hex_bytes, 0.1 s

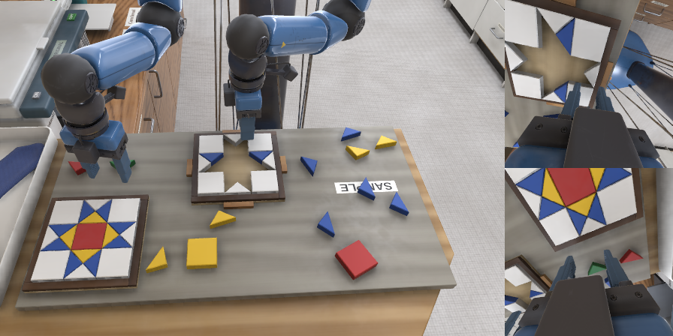R -268 594 471, 0 100 0, -99 0 15, 56. L -1 601 604, 0 100 0, -10 0 100, 32. Base. Camera 669, 2 77 63, 100 -2 0

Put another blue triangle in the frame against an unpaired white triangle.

8216908117FD7FE7C0A5472D8027FA8018027C19C7800800800
